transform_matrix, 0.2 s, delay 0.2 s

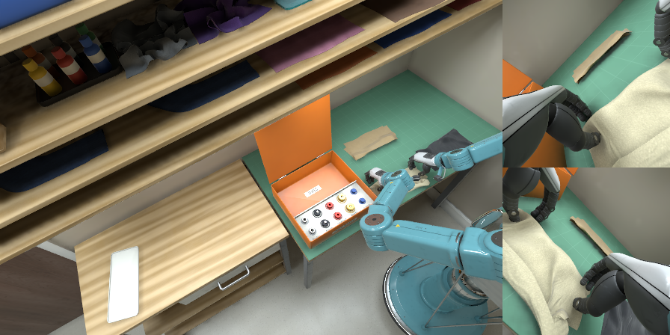R 446 -89 16, 0 0 -100, 100 5 0, 26, tips 15 26 124, 21 67 125, 4 67 125. L 485 101 15, -2 0 -100, -100 4 2, 34, tips 15 -22 124, 21 -72 125, 4 -71 125. Base. Camera 115 719 1178, 54 -14 -83, -47 -87 -16
right matrix: -0.051 0.999 0.003 0.446 0.999 0.051 0.001 -0.089 0.001 0.003 -1.000 0.016; gripper: 0.026; thumb: 0.015 0.026 0.124; index: 0.021 0.067 0.125; middle: 0.004 0.067 0.125
left matrix: -0.043 -0.999 -0.016 0.485 -0.999 0.043 -0.003 0.101 0.004 0.016 -1.000 0.015; gripper: 0.034; thumb: 0.015 -0.022 0.124; index: 0.021 -0.072 0.125; middle: 0.004 -0.071 0.125
base: 0.000 0.000 0.000

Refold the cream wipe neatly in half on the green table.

right matrix: -0.051 0.999 0.001 0.446 0.999 0.051 0.002 -0.089 0.002 0.001 -1.000 0.012; gripper: 0.006; thumb: 0.015 0.031 0.124; index: 0.021 0.062 0.125; middle: 0.004 0.062 0.125
left matrix: -0.042 -0.999 -0.024 0.482 -0.999 0.042 -0.001 0.102 0.002 0.024 -1.000 0.011; gripper: 0.013; thumb: 0.015 -0.028 0.124; index: 0.021 -0.068 0.125; middle: 0.004 -0.066 0.125
